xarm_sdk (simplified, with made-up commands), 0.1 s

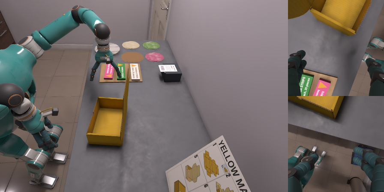R 412 -223 950, 14 12 -98, 51 -86 -3, 75, tips 0 -47 146, 12 46 147, -12 45 147. L 519 167 950, 4 -17 -98, -89 -46 4, 126, tips 0 75 145, 12 -74 147, -12 -73 147. Base. Camera 758 -554 1537, -2 72 -69, 99 11 8
right.set_servo_cartesian([412.0, -222.9, 950.3, -178.0, -10.6, 30.2])
right.set_gripper_position(508)
right.move_thumb(0.0, -47.0, 145.7)
right.move_index(11.5, 45.7, 146.5)
right.move_middle(-11.5, 45.3, 146.7)
left.set_servo_cartesian([519.2, 166.9, 950.3, 177.6, -9.9, -62.1])
left.set_gripper_position(850)
left.move_thumb(0.0, 75.0, 145.5)
left.move_index(11.5, -73.5, 146.7)
left.move_middle(-11.5, -73.5, 146.6)
base.move(0.0, 0.0, 0.0)

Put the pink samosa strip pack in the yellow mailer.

right.set_servo_cartesian([412.2, -222.7, 950.2, -178.0, -10.6, 30.2])
right.set_gripper_position(505)
right.move_thumb(0.0, -46.8, 145.8)
right.move_index(11.5, 46.0, 146.5)
right.move_middle(-11.5, 44.7, 147.1)
left.set_servo_cartesian([515.2, 184.5, 947.3, 178.0, -9.3, -63.7])
left.set_gripper_position(762)
left.move_thumb(0.0, 63.0, 145.5)
left.move_index(11.5, -61.5, 146.7)
left.move_middle(-11.5, -61.5, 146.6)
